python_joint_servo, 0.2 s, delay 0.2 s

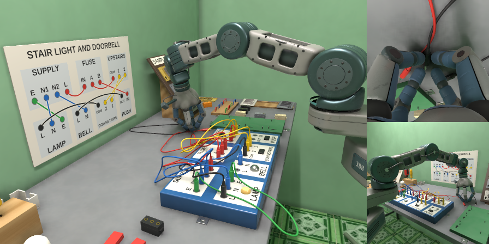R joints 37 12 67 46 34 66 25, 448 -550 23, -21 -11 -97, -25 -95 17, 21, tips 0 -20 157, 21 0 158, 0 20 157, -20 0 157. Torso joints 573. Base. Camera 651 449 396, -16 -93 -33, -98 18 -5
arm.servo_j([0.646, 0.207, 1.172, 0.810, 0.602, 1.146, 0.441])
arm.gripper.move(0.021)
arm.move_thumb(0.000, -0.020, 0.157)
arm.move_index(0.021, 0.000, 0.158)
arm.move_middle(0.000, 0.020, 0.157)
arm.move_ring(-0.020, 0.000, 0.157)
torso.move(0.573)
base.move(0.000, 0.000, 0.000)

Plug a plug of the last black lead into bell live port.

arm.servo_j([0.647, 0.206, 1.174, 0.809, 0.602, 1.145, 0.441])
arm.gripper.move(0.024)
arm.move_thumb(0.000, -0.022, 0.158)
